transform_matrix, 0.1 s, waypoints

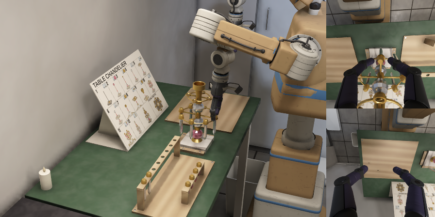R 341 -250 263, 0 0 -100, -1 100 0, 60, tips 0 -39 146, 0 38 147. L 309 125 143, 7 -2 -100, 0 100 -2, 31, tips 0 25 146, 0 -23 147. Base. Camera -62 1595 934, 33 -83 -45, -93 -37 0
right matrix: -1.000 -0.008 -0.004 0.341 -0.008 1.000 -0.002 -0.250 0.004 -0.002 -1.000 0.263; gripper: 0.060; thumb: 0.000 -0.039 0.146; index: 0.000 0.038 0.147
left matrix: -0.998 0.003 0.067 0.309 0.002 1.000 -0.017 0.125 -0.067 -0.016 -0.998 0.143; gripper: 0.031; thumb: 0.000 0.025 0.146; index: 0.000 -0.023 0.147
base: 0.000 0.000 0.000

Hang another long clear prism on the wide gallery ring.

right matrix: -1.000 -0.007 -0.003 0.341 -0.007 1.000 0.002 -0.251 0.003 0.002 -1.000 0.263; gripper: 0.061; thumb: 0.000 -0.040 0.146
left matrix: -0.998 0.003 0.067 0.309 0.002 1.000 -0.017 0.125 -0.067 -0.017 -0.998 0.143; gripper: 0.036; thumb: 0.000 0.026 0.146; index: 0.000 -0.024 0.147
base: 0.000 -0.001 0.000
